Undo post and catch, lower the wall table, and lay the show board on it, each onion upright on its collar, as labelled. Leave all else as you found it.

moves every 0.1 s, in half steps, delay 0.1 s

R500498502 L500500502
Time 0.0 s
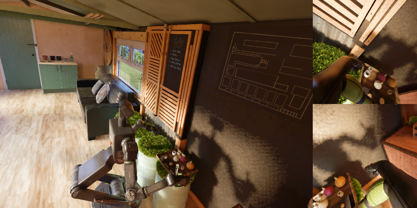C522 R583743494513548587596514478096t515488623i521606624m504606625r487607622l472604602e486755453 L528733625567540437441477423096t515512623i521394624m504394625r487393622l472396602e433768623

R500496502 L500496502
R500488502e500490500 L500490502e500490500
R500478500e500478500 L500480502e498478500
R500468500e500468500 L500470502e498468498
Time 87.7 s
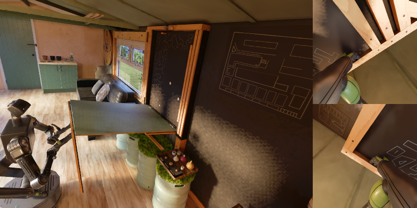C522 R309721562499400497584497554096t515464606i521630607m503633607r487631604l470624585e302777482 L280720614498400503411501454096t515536606i521370607m503365605r488369604l469375583e214775653

R499468480m514475511 L484460499m507529514
R495480479 L482474499
R492498478m514474512 L478492496
R490514478e508504526 L477508494
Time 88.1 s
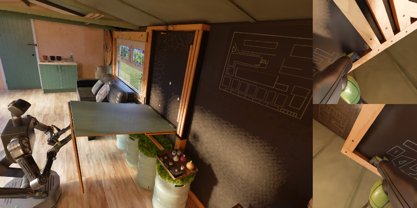C522 R308726561499400497584497554096t515464606i521630607m503633606r487630604l470624585e300778481 L279725613497400503411501454096t515536606i521369606m504365605r488369604l469375583e212776652

R488528476m514473512e504506525 L477522492i499503502
R488536476m513472512e500510526 L479530492508494463500m507531514
R492538478527512474500e497512532 L481534495i499504503
R494536479m513470512e498512534 L483532495
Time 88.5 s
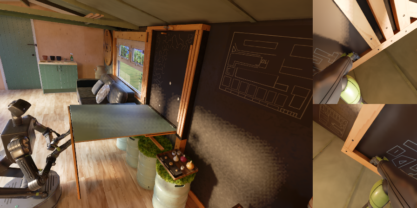C522 R306743560500400497584498554096t515464606i521630607m504635606r487631604l470624585e296780480 L277742612498400504411500454096t515536606i521369606m505364604r488369604l469375583e209780648

R497530479 L484526497m506531514
R499526482 L486520498m506532514r500502501
R501516482m511469513 L488512498i499505504
R501506484 L490502498i498506504m505532514r499502502
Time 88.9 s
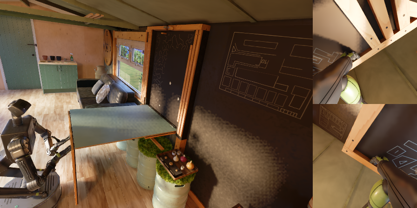C522 R305759559500400497584499553096t515464606i521630607m507634605r487631604l470624585e292783482 L276758611498400504412500453096t515536606i522368606m505363603r488368603l469375583e208783644

R500496486m509470513 L490494500
R500488486 L492486501i498507504r499503502e526510480
R500480486 L492478501i498508505
R500474488m504473513 L492472501m504533514r499504503
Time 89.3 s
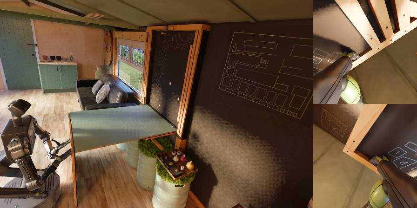C522 R305767559500400496585498552096t515464606i522629607m511631605r487631604l470624585e290786484 L276766611497400503412501453096t515536606i521369606m505363603r488368603l469375583e206786639

R500470490m503475513 L492468501
R497466491m501476514 L492466499i498508505
R497468491m500477514 L492466499m504534513
R497472491m500478514 L492470501m503533513r499504503e524502488
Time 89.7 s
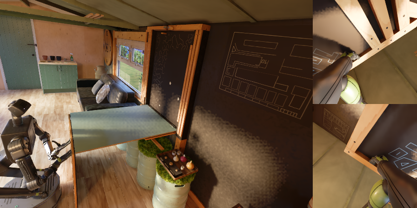C522 R305770558498400494586495551096t515464606i523629607m511630607r487631604l470624585e289786486 L276768611495400503412503453096t515536606i520370607m506365604r487369604l469375583e207787638

R497476491m500478513 L490474498i499507505m502532513e519506485
R497482493m499479512 L490480498509496471500i500506504m501530513e519506485
R497492493e500508526 L492492499
R491508492m499479510e485512526 L489506496i501502501r501500499
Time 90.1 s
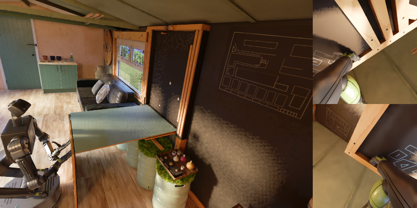C522 R306772558494401491586491550096t515464606i522629607m509629611r487631604l470624585e288787488 L275770611489401501413509452096t515536606i520377611m507380611r487372606l469375583e207788635

R482530487513502484500m500480508e469518525 L484530489i501496498m500508505r501498498e506516463
R476544486m499499500e460522518 L478546486i500494496m499481494e493520456
R470532483m498514494e467516502 L472532483m498478492r500498499
R469506482m498516493 L469506482i500497498m498485493
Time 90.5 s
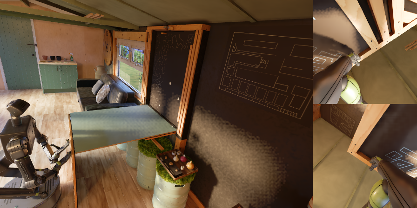C522 R300779554488402487586483548096t515464606i521629607m508616617r487631604l470624585e281791491 L270777608482402498414517452096t515536606i521372608m506378612r487370605l469375583e206791628

R470490483m496514492 L470490483m498492496
R478488488 L478486488
R491492494
L498496500
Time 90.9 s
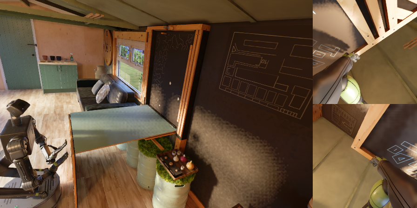C522 R296777552487402486586482548096t515464606i521629607m504630609r487631604l470624585e279791488 L265776606481402498414517452096t515536606i521370607m504370608r487369604l469375583e203791628

hold
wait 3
R501498504 L503500505
R503498507 L505500507
R503498507 L503500507
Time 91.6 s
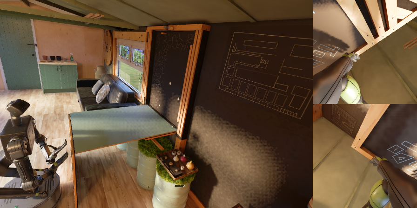C522 R296777552487402486586482548096t515464606i521629607m504630609r487631604l470624585e279791488 L265776606481402498414517452096t515536606i521370607m504370608r487369604l469375583e203791629

hold
hold
hold
L500496500
R502492500e502492498 L500490500e502492502
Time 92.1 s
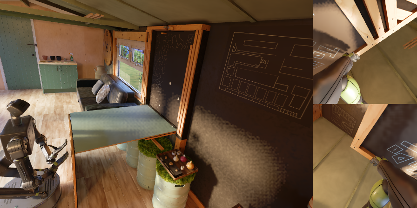C522 R296777553487402486586482548096t515464606i521629607m504630609r487631604l470624585e279791489 L265776607481402498414517452096t515536606i521370607m504370608r487369604l469375583e203791629

R502482500e502482500 L502482500e502482500
R500470500e500470500 L502472500e502472498
R500462500e500462500 L500464500e500462498
R500456500e500458498 L500454500e500458502
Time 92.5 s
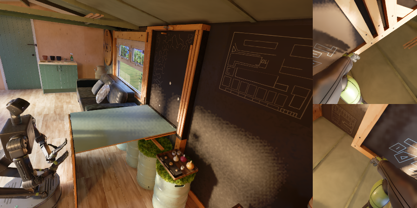C522 R296772553487402486586482548096t515464606i521629607m504630609r487631604l470624585e280785488 L265771607481402498414517452096t515536606i521370607m504370608r487369604l469375583e203785629

R502448500e503458494 L502448500e497458504
R502450500e501458494 L502450500e497458504
R500456502e500458498 L500456500e498458502
R500460502e500460500 L500458500e500458500
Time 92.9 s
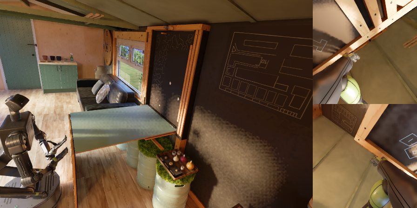C522 R296762553487402486586482548096t515464606i521629607m504630609r487631604l470624585e280776488 L265760607481402498414517452096t515536606i521370607m504370608r487369604l469375583e203776630

R502458500e500460500 L500458502e500460500
R502460500e500460500 L502462502e500460500
R500460500e500460500 L502460500e500460500
R500460500e500460500 L500460500e500460500
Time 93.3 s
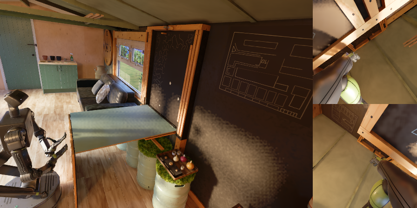C522 R296753553487402486586482548096t515464606i521629607m504630609r487631604l470624585e280767488 L265751607481402498414517452096t515536606i521370607m504370608r487369604l469375583e203767630

R500458500e500460500 L500458500e500460500
R500460502e500460500 L500460500e500460500
R500460502e500460500 L500460500e500460500
R502460500e500460500 L502462500e500460500
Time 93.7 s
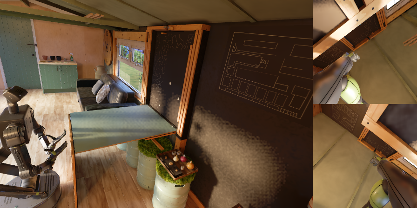C522 R296744553487402486586482548096t515464606i521629607m504630609r487631604l470624585e280758488 L265742607481402498414517452096t515536606i521370607m504370608r487369604l469375583e203758630

R502460500e500460500 L502460500e500460500
R500460500e500460500 L500458500e500460500
R500460500e500460500 L500458500e500460500
R500458500e500460500 L500458502e500460500
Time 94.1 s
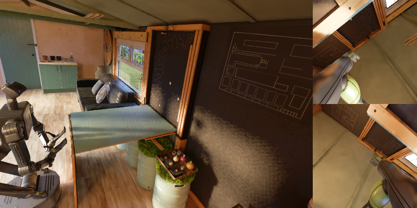C522 R296735553487402486586482548096t515464606i521629607m504630609r487631604l470624585e280749488 L265734607481402498414517452096t515536606i521370607m504370608r487369604l469375583e203749630

R502458500e500460500 L500460502e500460500
R500460500e500460500 L500462500e500460498
R500462500e500460502 L502462500e500460498
R500462500e500460502 L502460500e500460498
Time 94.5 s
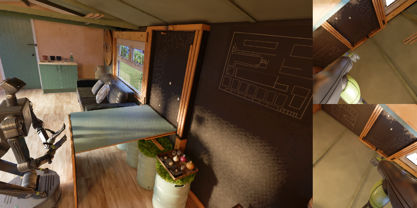C522 R296726553487402486586482548096t515464606i521629607m504630609r487631604l470624585e280740488 L265725607481402498414517452096t515536606i521370607m504370608r487369604l469375583e203741630

R500466502e497460504 L500466500e503460496
R500474502e497466506 L500474500e503466496
R500484500e498480502 L500484500e502480498
L500494500
